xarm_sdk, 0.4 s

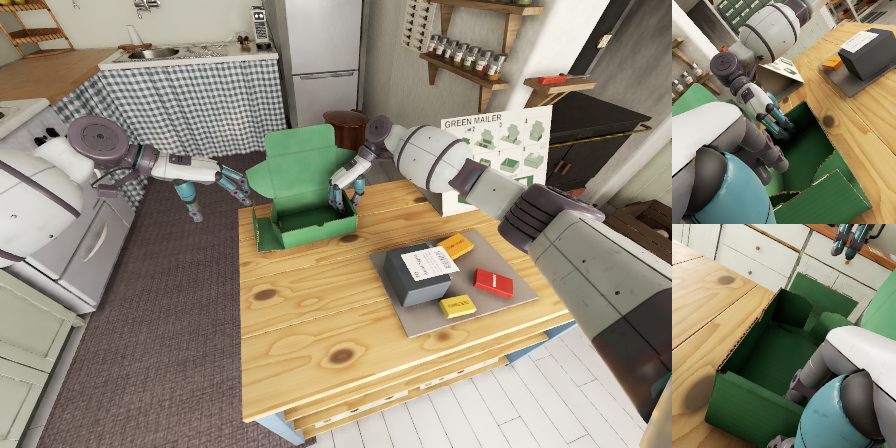R 800 -183 35, -15 5 -99, -9 99 6, 3, tips 22 41 152, 28 64 153, 6 65 154. L 753 152 157, 10 -22 -97, -10 97 -23, 105, tips 24 14 152, 30 -114 158, 6 -108 155. Base. Head -13 45. Camera 222 -18 572, 69 -16 -71, -22 -97 0
right.set_servo_cartesian([800.3, -183.0, 35.2, 176.6, -8.2, -174.5])
right.set_gripper_position(23)
right.move_thumb(21.7, 40.9, 151.8)
right.move_index(28.3, 64.2, 153.5)
right.move_middle(6.4, 64.9, 153.6)
left.set_servo_cartesian([753.5, 152.2, 157.0, -166.8, 4.0, -173.0])
left.set_gripper_position(747)
left.move_thumb(23.5, 14.1, 151.8)
left.move_index(30.0, -113.6, 157.6)
left.move_middle(6.1, -108.1, 154.7)
base.move(0.0, 0.0, 0.0)
head.move(-12.9, 45.3)

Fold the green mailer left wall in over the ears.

right.set_servo_cartesian([800.5, -182.8, 35.0, 176.6, -8.2, -174.5])
right.set_gripper_position(0)
right.move_thumb(25.2, 68.7, 140.9)
right.move_index(28.9, 45.2, 144.4)
right.move_middle(6.8, 55.0, 148.6)
left.set_servo_cartesian([753.4, 152.4, 157.0, -166.8, 4.0, -173.0])
left.set_gripper_position(850)
left.move_thumb(22.0, 14.0, 151.7)
left.move_index(30.0, -129.6, 153.6)
left.move_middle(6.1, -130.1, 154.7)
